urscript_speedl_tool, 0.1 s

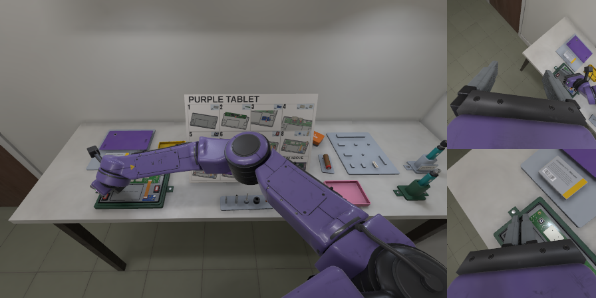R -385 566 385, -56 77 32, 49 0 87, 8. L -547 249 111, -41 77 49, 77 0 64, 94. Base. Head -26 46. Camera 602, 0 72 70, 100 0 0

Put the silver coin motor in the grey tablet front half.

speedl(in_tool([0.000, 0.000, 0.000, 0.00, 0.00, 0.00]), a=5) # right
rq_move(192) # right
speedl(in_tool([0.000, 0.000, 0.000, 0.00, 0.00, 0.00]), a=5) # left
rq_move(0) # left
set_base([0.000, 0.000, 0.00])
set_head([0.00, 0.00])
